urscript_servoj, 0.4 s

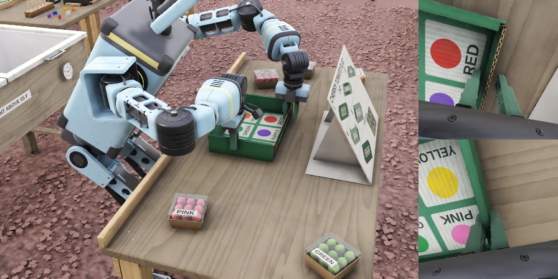R joints 126 47 -92 126 -89 89 -95, 419 -181 844, 1 0 -100, -12 -99 0, 9. L joints 139 10 -116 75 -67 74 -39, 580 50 836, -3 1 -100, 99 -10 -3, 24. Torso joints 311. Base. Camera 644 -1392 1636, -21 82 -53, 97 22 -4
servoj([2.2054, 0.8249, -1.6067, 2.1987, -1.5505, 1.5520, -1.6530]) # right
rq_move(235) # right
servoj([2.4327, 0.1758, -2.0293, 1.3047, -1.1610, 1.2887, -0.6740]) # left
rq_move(198) # left
set_torso([0.311])
set_base([0.000, 0.000, 0.0000])

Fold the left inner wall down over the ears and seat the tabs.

servoj([2.1931, 0.8284, -1.6153, 2.1948, -1.5568, 1.5454, -1.6602]) # right
rq_move(255) # right
servoj([2.4879, 0.1750, -1.9774, 1.3013, -1.0908, 1.3163, -0.6769]) # left
set_torso([0.314])
set_base([0.000, 0.000, 0.0003])
